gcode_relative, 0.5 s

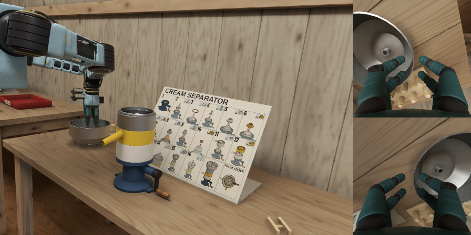R 477 85 135, -1 -1 -100, 50 87 -1, 26, tips 19 -21 131, 19 21 131, -19 21 131, -19 -21 131. L 576 252 133, 0 0 -100, 51 86 0, 26, tips 19 21 131, 19 -21 131, -19 -21 131, -19 21 131. Base. Camera -246 -964 473, 78 59 -22, 62 -78 9

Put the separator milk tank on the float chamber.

T1 G91 G1 X0.5 Y-0.9 Z0.2 A0.0 B0.0 C0.0 S25.9
T2 G91 G1 X0.0 Y0.0 Z0.0 A0.0 B0.0 C0.0 S25.6
